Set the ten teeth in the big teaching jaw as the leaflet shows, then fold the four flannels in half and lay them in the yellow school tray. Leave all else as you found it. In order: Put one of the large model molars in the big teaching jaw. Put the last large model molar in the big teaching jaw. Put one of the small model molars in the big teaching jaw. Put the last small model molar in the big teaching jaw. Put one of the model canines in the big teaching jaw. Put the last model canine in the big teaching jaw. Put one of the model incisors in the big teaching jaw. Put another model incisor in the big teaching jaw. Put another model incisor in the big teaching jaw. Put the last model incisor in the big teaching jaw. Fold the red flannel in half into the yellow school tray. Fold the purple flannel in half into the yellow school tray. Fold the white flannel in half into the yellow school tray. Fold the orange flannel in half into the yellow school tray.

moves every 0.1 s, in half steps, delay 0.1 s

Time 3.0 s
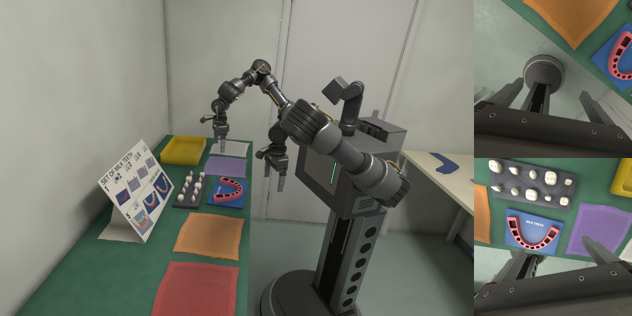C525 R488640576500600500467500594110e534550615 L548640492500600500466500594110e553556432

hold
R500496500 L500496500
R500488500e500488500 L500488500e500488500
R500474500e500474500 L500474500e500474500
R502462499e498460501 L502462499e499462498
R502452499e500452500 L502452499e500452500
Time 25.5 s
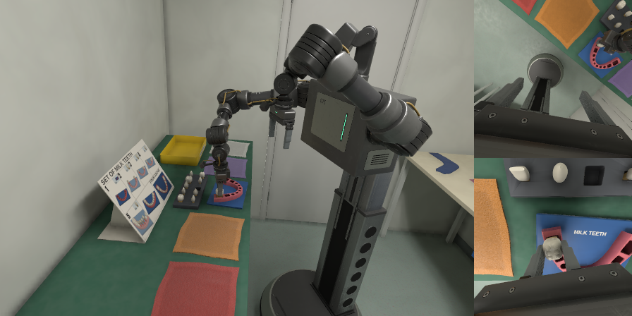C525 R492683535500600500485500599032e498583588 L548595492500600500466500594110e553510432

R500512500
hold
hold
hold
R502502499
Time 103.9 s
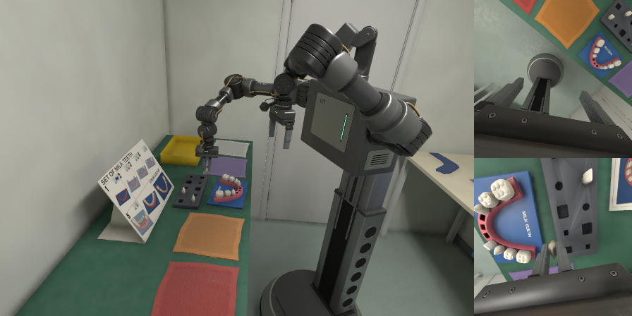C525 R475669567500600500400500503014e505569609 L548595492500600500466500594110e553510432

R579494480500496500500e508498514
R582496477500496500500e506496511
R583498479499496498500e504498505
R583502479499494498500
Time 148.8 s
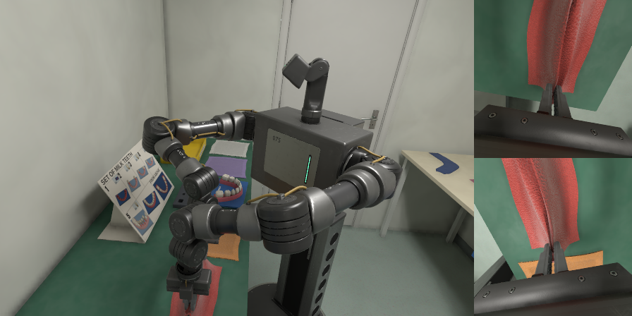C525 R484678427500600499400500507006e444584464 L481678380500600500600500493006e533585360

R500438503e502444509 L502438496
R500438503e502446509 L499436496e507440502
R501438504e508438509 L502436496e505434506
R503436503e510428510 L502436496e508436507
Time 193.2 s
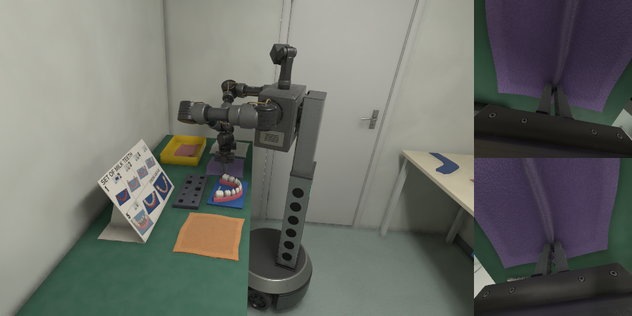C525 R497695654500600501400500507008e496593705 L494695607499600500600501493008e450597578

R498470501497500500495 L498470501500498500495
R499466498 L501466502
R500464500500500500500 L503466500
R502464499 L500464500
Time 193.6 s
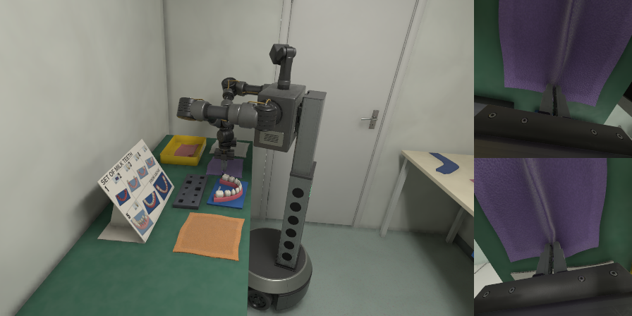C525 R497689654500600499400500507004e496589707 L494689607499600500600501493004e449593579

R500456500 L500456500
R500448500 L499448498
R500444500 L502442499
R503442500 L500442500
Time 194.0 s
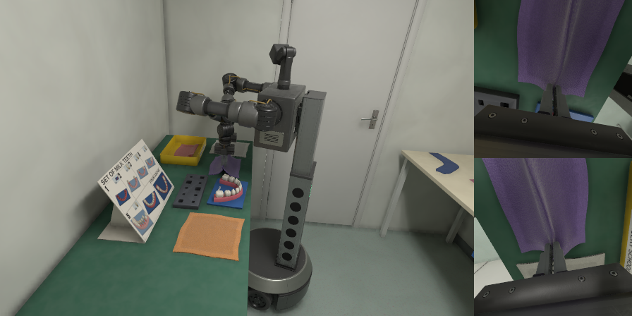C525 R497680654500600500400500507004e497582707 L494680607499600500600501493004e449585579

R501442502e508444501 L500442500
R500440500 L500442500
R500442500 L500442500e507436489
R498440501 L498440501e505436483
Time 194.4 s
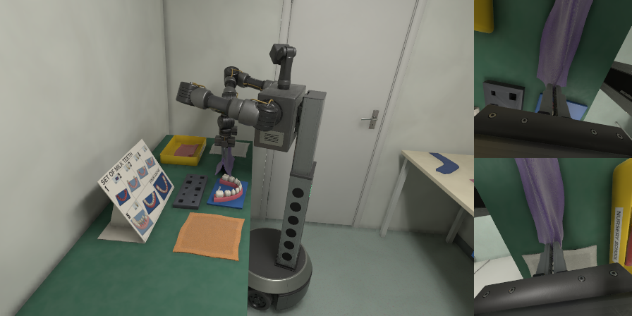C525 R497669654500600500400500507004e498572707 L494669607499600500600501493004e450574577

R482430509500500500500 L482428509e511424473
R464420519500500503500 L465420520500500503500e511422466
R443420531501500507500 L443420531499500506500
R431428538500500510500 L431430538500500510500
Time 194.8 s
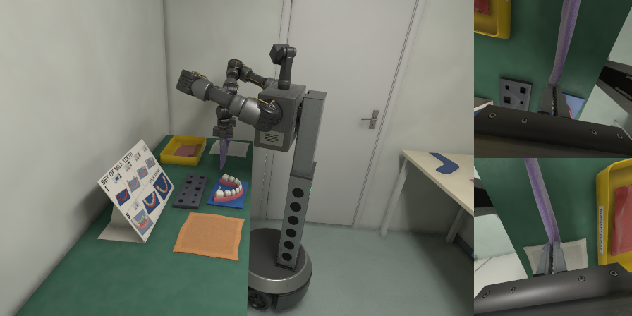C525 R493656656499600500400499507004e502561710 L490655610498600500600502493004e452560573

R420446544500500510500 L420448544500500510500
R419466543500500510500 L419466543500500510500
R443484531 L441482529501500507500
R473494514
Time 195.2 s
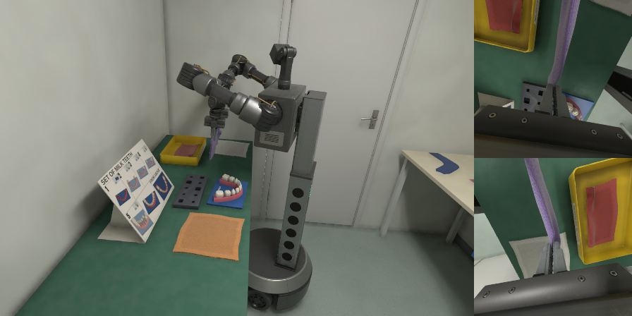C525 R479646664493600500400493507004e508554715 L475646617493600500600507493004e454553569

hold
hold
R502500499501500502500
hold
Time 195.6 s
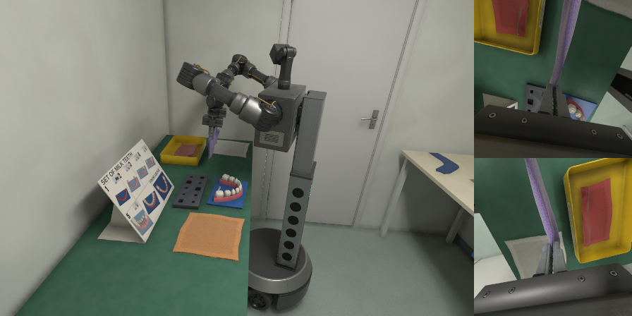C525 R477645665492600500401492506004e508554716 L474645618491600500599509493004e454552569

hold
R471500515501502504500e503496500 L471500515501500504500e505490506
R444498530502500509500 L444500530502500509500e514478514
R425498540502500512500 L423498542502500512500e516478520
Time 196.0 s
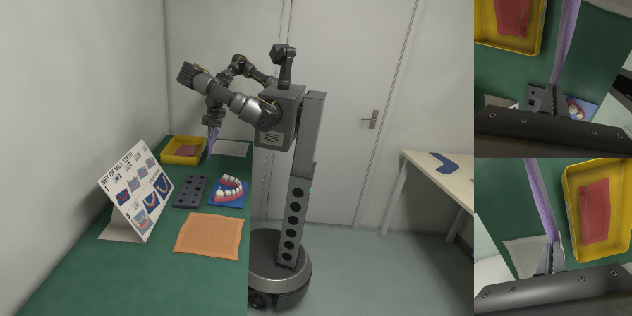C525 R474646666491600501401491507004e508554715 L471646619490600501599510493004e454552569

R421502543500500513500 L419500543502500512500e510492522
R420502541500500513500 L419500543502500512500e505504522
R420500541502500512500 L420500541502500512500e504508525
R422498540502500512500 L423500542502500512500
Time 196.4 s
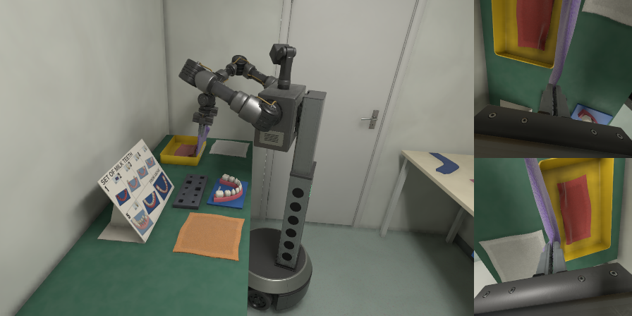C525 R459646674484599501402484507004e508555717 L456646628484599501598516493004e456550573

R423498539502500512500 L422500540502500512500
R425500540502500512500 L423500542500500513500
R422500540502500512500 L421500543500500513500
R420498541500500513500 L421498543502500512500
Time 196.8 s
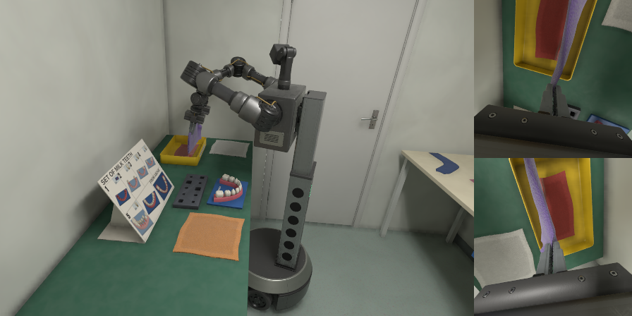C525 R445646682478597502403478506004e507558716 L441646635477597501597523493004e457552578

R422498540500500513500e487512487 L422498540502500512500
R423500539500500513500 L422500540502500512500
R422500540502500512500 L423500542502500512500
R423500542502500512500 L423500542502500512500
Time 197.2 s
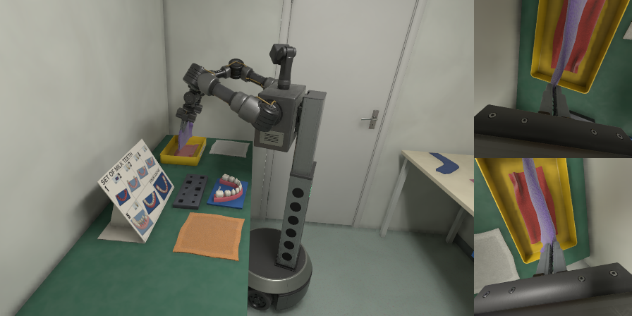C525 R430646690471596502405471506004e504561713 L426646643471596502595529493004e458556585

R422502540502500512500 L425502540501500514500
R427516528503502516500 L426516529501500517500
R433530513501502517500 L433532516501500517500
R443544502501500514500 L444546507503500513500
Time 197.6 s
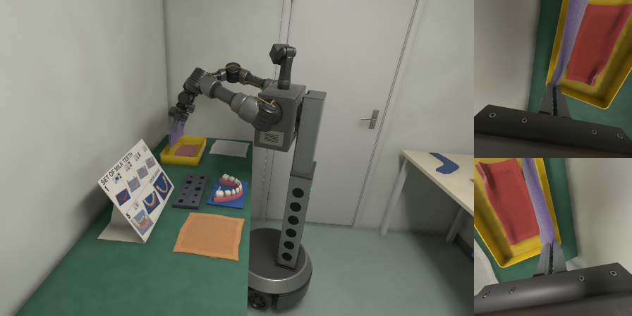C525 R415648696464593503407464506004e500566708 L412647649463593502593537493004e461562594

R453552502 L456554502
R467562501 L468562502
R480566501 L481566502e493564511
R492546499 L491546502e494550505
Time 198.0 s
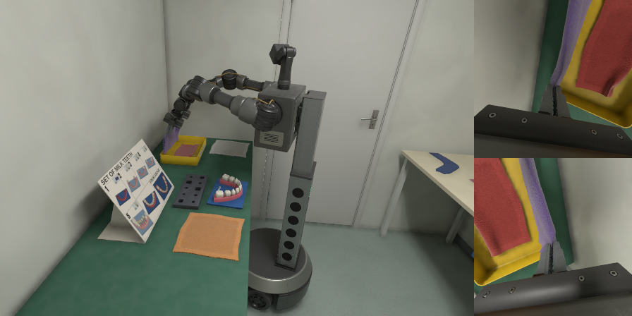C525 R407658697460592503409460506004e496576703 L404658650460591503591540494004e460571597

R498520501 L497520500
hold
hold
hold
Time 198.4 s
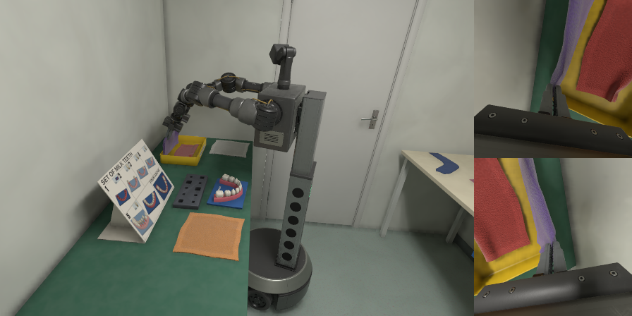C525 R407662697460591503409459506004e494581701 L403662650459591503591541494004e459578597

hold
hold
hold
hold
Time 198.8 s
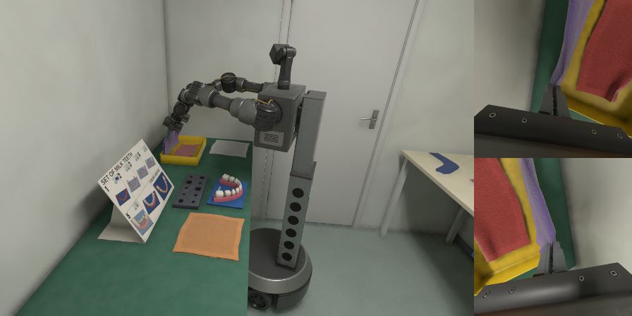C525 R407662697460591503409460506004e494581701 L403662650459591503591541494004e459578597

hold
R503514500 L504514499
R508528501 L510528500
R520536499 L520536499
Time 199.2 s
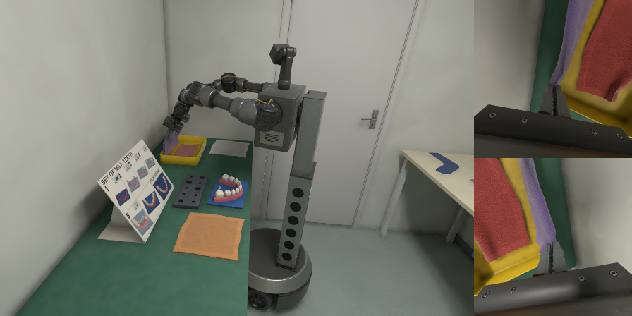C525 R407664697460591503409460506004e494581701 L404663650459591503591541494004e459578597

R529528497 L527530499
R536526497e514494533 L534524498500500500500
R537524495499500498500e513494528 L537524495
R536524497e513502528 L537524495499500498500
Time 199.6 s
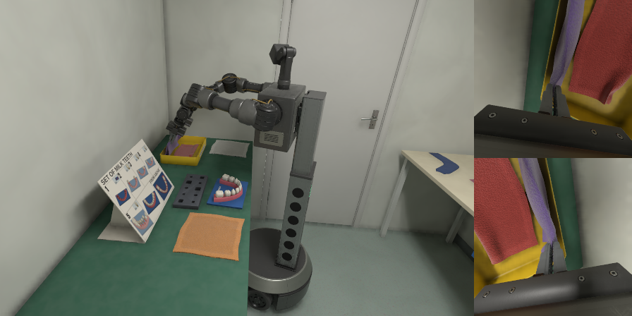C525 R412669696460591503409459506004e496583706 L409669650460591503591541494004e458580596

R534524498e511506527 L536526497
R534526498 L536526500
R536526500500500500500 L536524500
R537524498 L536524497500500500500
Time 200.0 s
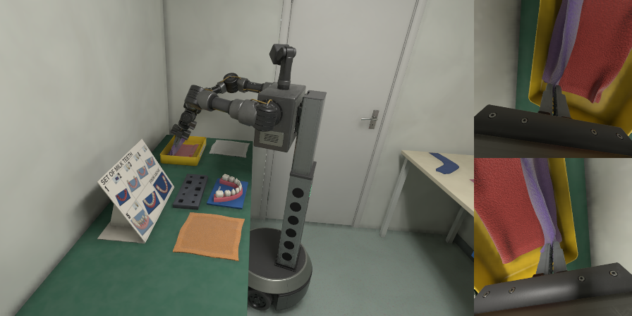C525 R419674696460592503408460506004e499583711 L416674649460592503592540494004e457582595

R536524497499500498500 L535524495
R536524497 L535526495500500497500
R534526498 L534526498
R534526498 L534524498
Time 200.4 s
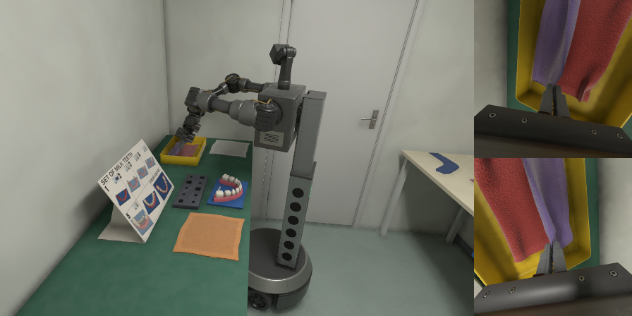C525 R426679695461592502408461506004e501584716 L422679649461592503592539494004e457584595

R536524497500500500500 L537524498
R536524497 L536524497
R536524497500500497500 L536526497
R534526498 L534524498499500498500
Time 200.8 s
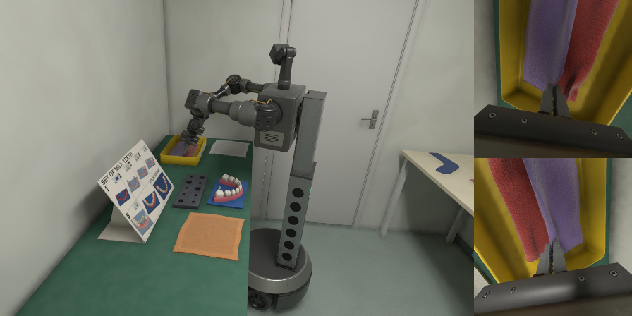C525 R432684695461592502408461506004e504586720 L429684648462592503592538494004e457587595

R533524499 L534524498
R523516500 L522516498e505502509
L512508498e501496504
Le501498502
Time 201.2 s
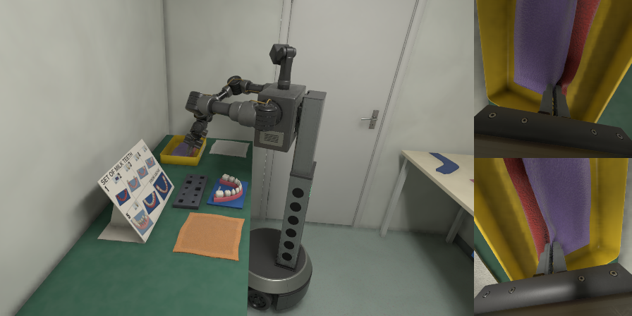C525 R438688695462593502408462506004e505589723 L434688648462593502592538493004e458590596

hold
hold
hold
hold
R502498499500500500524 L500498500500500500524
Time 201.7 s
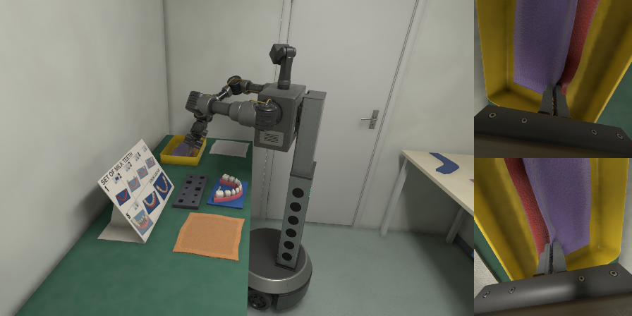C525 R438688695463593502407463506004e505589723 L434688648462593502592538493004e458589596

hold
hold
R500500500
hold
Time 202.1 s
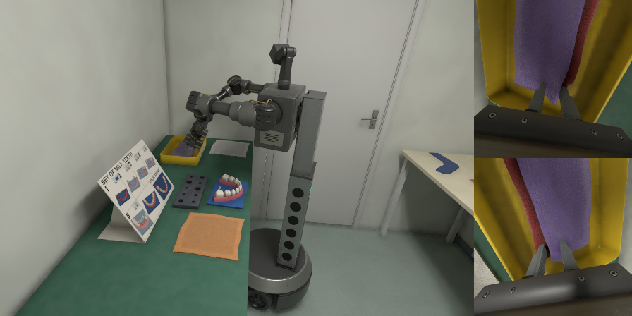C525 R438688695463593502407463506028e505588723 L434688648462593502592538493028e458589596

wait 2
R503498500 L503498500
R504488499 L507488499
R509470498 L510470500
R512456498e505462506 L512456498502500499500
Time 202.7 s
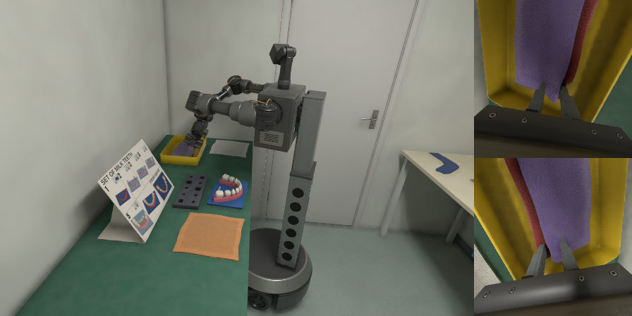C525 R438686695463593502407463506028e506588723 L435686648462593502592538493028e458589596

R513448497499500496500 L512448498501500494500
R514446499499500493500 L513448497499500493500
R513446500501500492500 L512446498499500493500
R514444499500500490500 L513444497500500490500
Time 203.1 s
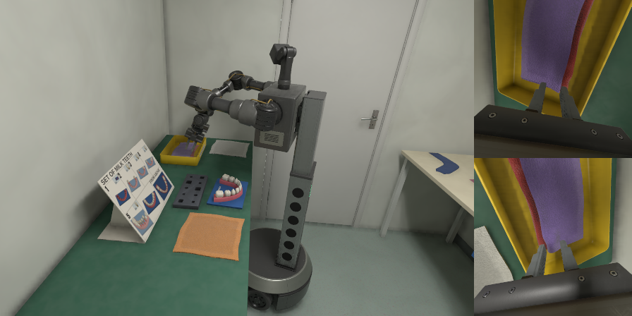C525 R441677694465594502407465507028e507581725 L437677648465594503594535493028e457582594

R516438495499500486500 L518438493499500486500e497452484
R519434492498500481500 L520434489498500481500e498450481
R520432489499500480500 L520432486498500481500e499446480
R520432489499500480500 L520432486499500480500e503438482
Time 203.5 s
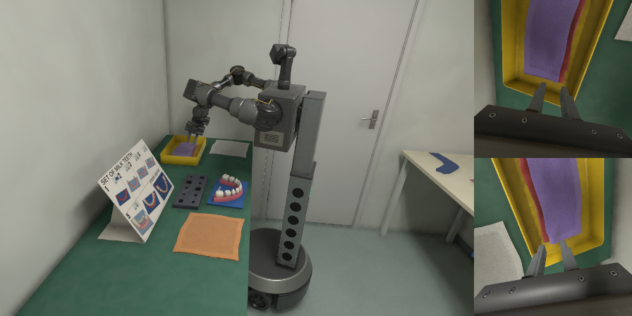C525 R444665694474597501404474507028e508572724 L441665646474597502596526493028e456574591

R520430489499500480500 L521432488499500480500e506438482
R518446493499500483500 L517444492497500484500
R510470497 L509468495
hold
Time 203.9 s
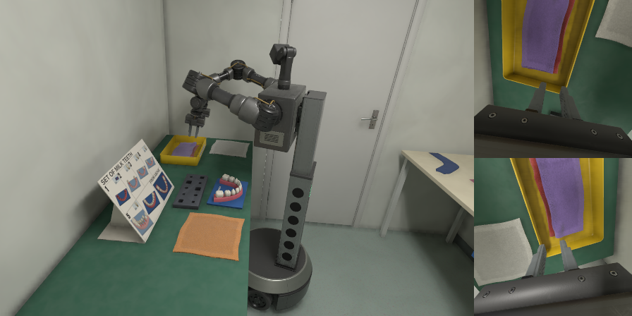C525 R447653692485599501401485507028e508563720 L444653645485599501599515493028e457563587

L500502500
hold
hold
hold
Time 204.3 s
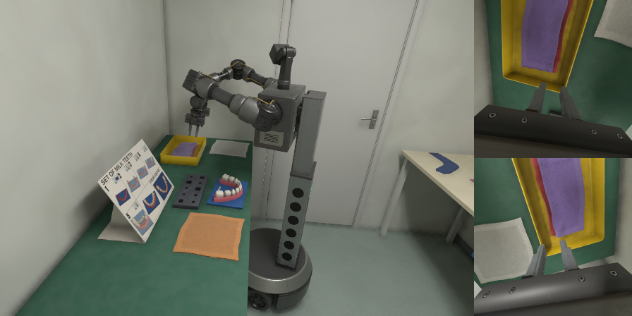C525 R447653692486599501401486507028e507562719 L444653644486599501599514493028e457562587

R506500488500506500500 L497500490502504499500
R511504476500512497503 L492504478500510497503
R517506463500516497500 L489506468500516497500
R519506457500518497505 L489506460500518497505
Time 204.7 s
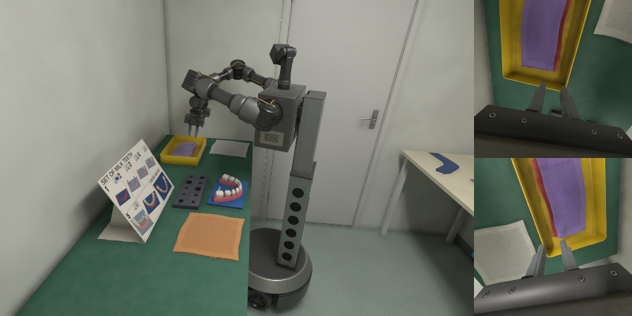C525 R449654689487599501402487512028e507563719 L443654642487599501598513489028e456562585

R522506451500520497500 L489506458499520496500
R525506449499522496500 L488506456499522496500
R527508445499524496500 L486506454499526496500
R526508440499526496503 L485508450499526496503
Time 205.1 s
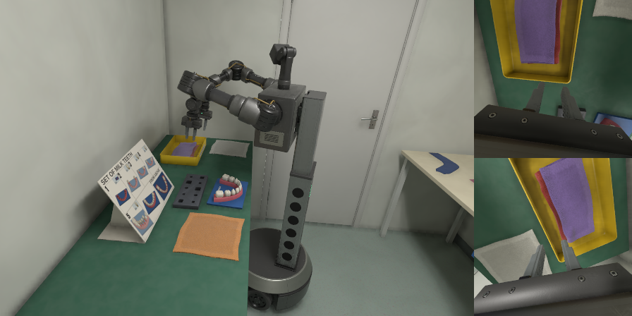C525 R453655680489599503404489525033e504563715 L441655634489599503596511476033e453562577

R527508435499528496500e481504467 L485508450499528496500
R527508432496528495500e480504462 L485508450499528496500
R529508431496528495500 L485508450497528497500e492494458
R530508429496528495503e480502457 L485508450496528495503e494492461
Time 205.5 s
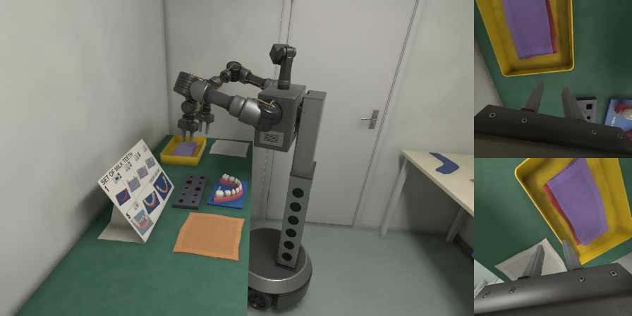C525 R458656668493600503409492542036e501565709 L438656625493600504590508458036e450562568

R529508428497528497500e479502452 L487508452496528495500
R526508427497528497500e479506452 L488508453497528497500
R525508429496528495500e482506455 L489508455497528497500
R523508430496528495503e484494449 L489508458497528497503
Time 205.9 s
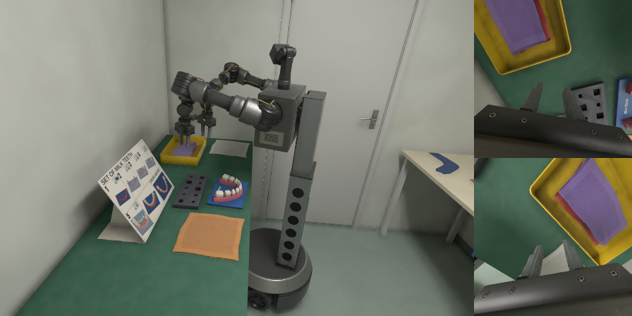C525 R463658654496600503419495558039e497565701 L436658616496600503581505442039e449561560

R523508436497526497500e486494447 L490508459497526497500
R522508438497524497500e486504454 L491506463497524497500
R521508440497522497500e487512462 L492506465497520497500
R517506445497520497503 L493506469497520497503
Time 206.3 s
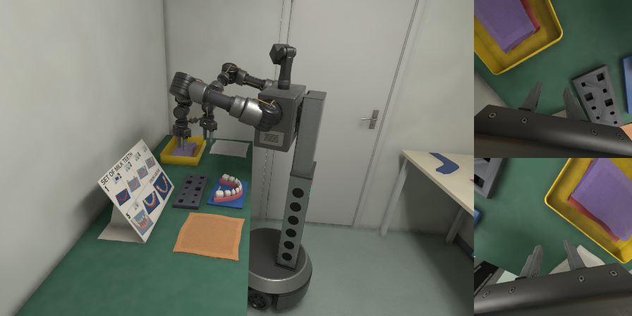C525 R468660642498600502430498571042e494565691 L434659608498600502570502429042e448561554

R512504452496516498500 L496506475497518497500
R510504458497514500500 L495506478497516500500
R508502475499510498500 L497502487
R505502491
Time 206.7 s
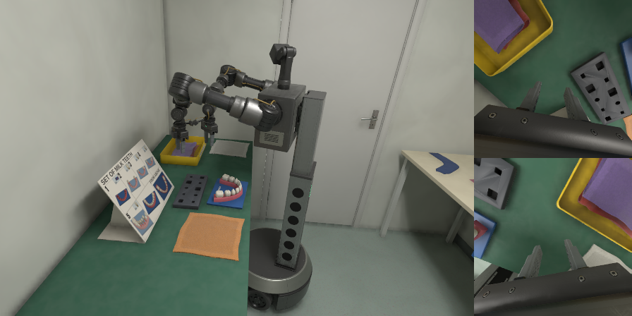C525 R470661633500600500438500578045e492567685 L433661603500600500562501421045e448561551

R502500499
hold
hold
B500500497
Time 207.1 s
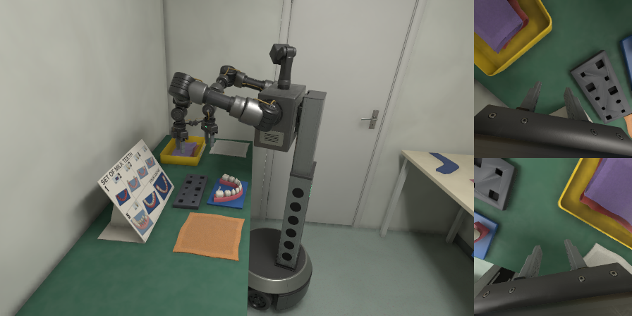C525 R470661632500600500439500579045e492568684 L433661603499600500562501421045e448561551

B500500490
B500500478
R501500504 B500500466
L501500504 B500500454
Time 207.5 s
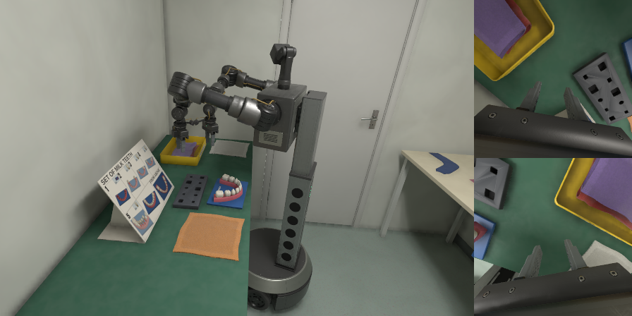C525 R472661636500600500442500581045e494568686 L433661608499600500558501419045e447561554

L502500506499502498500 B500500446
B500500437
B500500430
R501500502 B500500424
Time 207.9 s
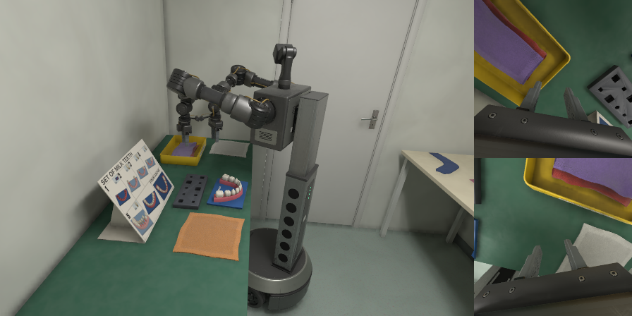C525 R479661654500600500456500590045e508568698 L436661633500600500544500410045e441561575

B500500421
B500500418
B500500419
R502498499 B500500420
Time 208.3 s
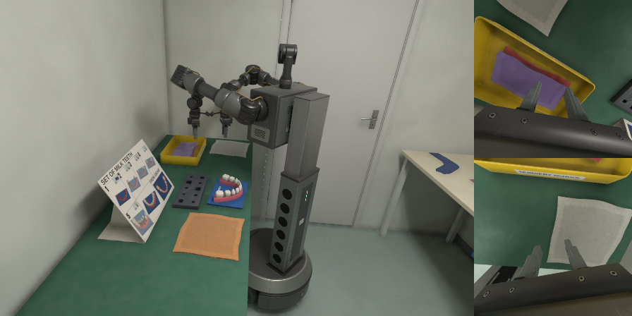C525 R493661675500600500478500598045e532568712 L447661665500600500522500402045e439561607

B500500423
B500500429
B500500435
B500500442
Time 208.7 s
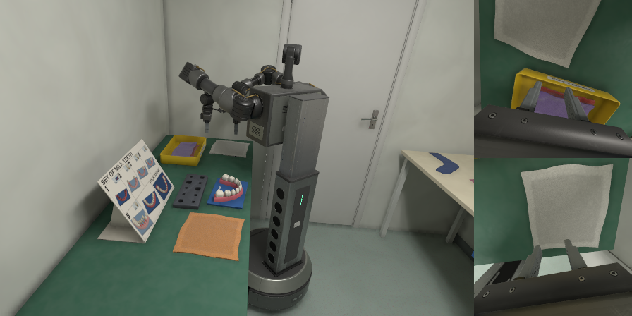C525 R512661692500600500499500600045e557568719 L464661691500600500500500400045e443561638

R499500498 B500500452
B500500463
R497500497 B500500475
L497500497 B500500486
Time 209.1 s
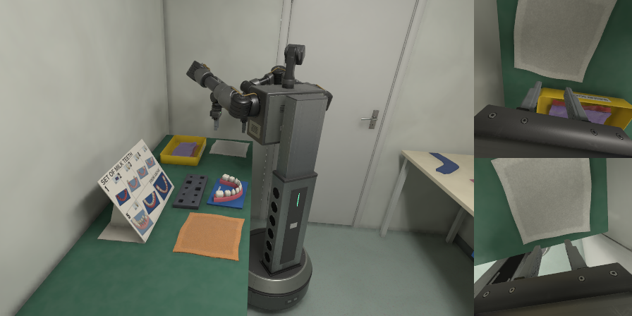C525 R524661699500600500513500599045e575568721 L477661705500600500487500401045e450561657

L496500495502498499500
hold
hold
hold
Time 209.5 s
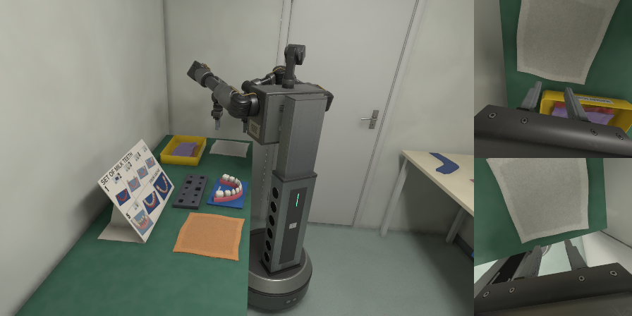C525 R525661700500600500514500599045e577568721 L478661706500600500486500401045e451561659

R500500500
hold
hold
hold
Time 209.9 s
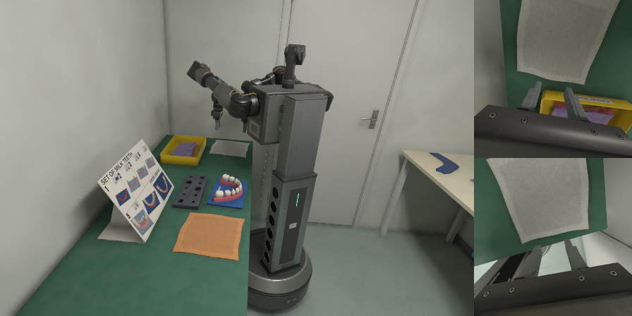C525 R525661700500600500514500599045e577568720 L478661706500600500486500401045e450561659

R500516500 L500516500
R500532500 L500532500498500501500
R500550500 L500552500
R500558500 L500558503
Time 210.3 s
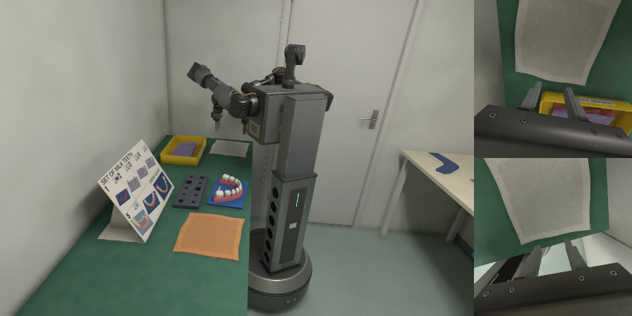C525 R525664700500600500514500599045e577570721 L478664706500600500486500401045e450563660

R498566501 L501566502
R499568498 L500568500
R500568500 L500568500
R500564500 L500564500502502499500
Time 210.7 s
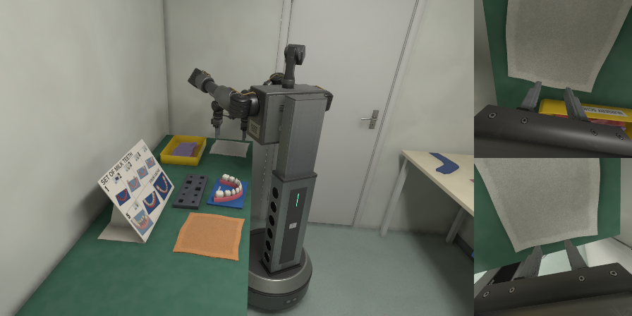C525 R525677700501600500514500599045e575579721 L478677706500600499486499401045e451571663

R500556500501502502500e492536496 L500556500e495552504
R499548498 L500548500e498546504
R499542498 L500542500e501538504
R500540500 L500540500e504534505
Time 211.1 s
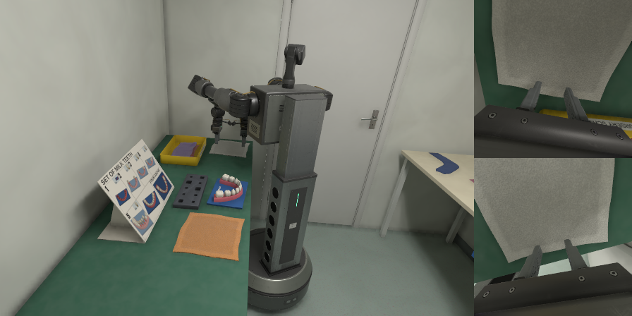C525 R524687700500600500515500599045e573587720 L478687707501600500485500401045e451581664

R503536500 L500536500
R502528499 L500528500
R500518500 L500518500
R499514498 L500514500
